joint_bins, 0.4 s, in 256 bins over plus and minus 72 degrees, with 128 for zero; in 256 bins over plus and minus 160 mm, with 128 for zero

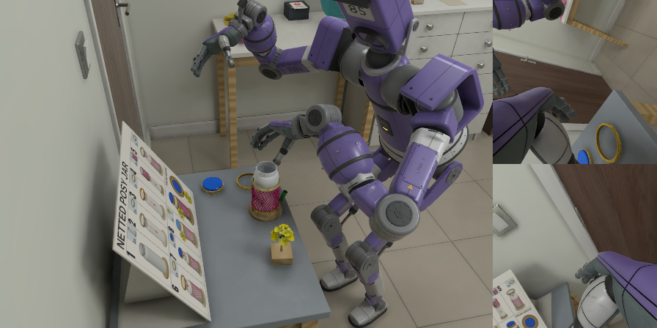R joints 52 60 28 132 -107 91 -81, 473 -300 1062, 47 72 -51, 73 -64 -23, 96, tips 15 -12 123, 21 106 124, 4 106 125, -13 107 122. L joints 88 31 -58 135 49 -73 -23, 431 -50 883, 59 -11 -80, 16 99 -1, 87, tips 15 4 124, 21 -98 125, 4 -98 125, -12 -98 122. Torso joints 303. Camera 933 779 1588, -37 -70 -60, -88 47 0

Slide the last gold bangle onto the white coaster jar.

128 128 128 128 128 128 128 255 128 128 128 128 128 128 128 128 128 128 128 128 114 134 121 126 108 157 108 231 128 128 128 128 128 128 128 128 128 128 128 128 128
